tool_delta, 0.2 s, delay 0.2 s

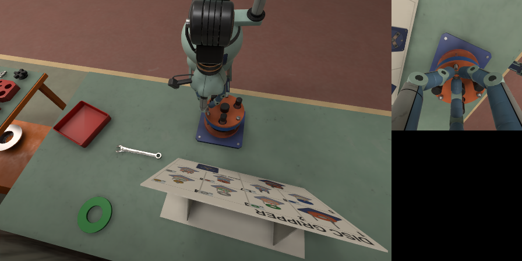R 26 457 336, 0 100 0, 31 0 95, 8, tips 0 -12 146, 11 6 146, -11 6 146. Base. Camera 614, -2 88 48, 100 2 0

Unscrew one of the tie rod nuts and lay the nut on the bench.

R584475487500500550492t500507497i492495495m507496496 B500500500
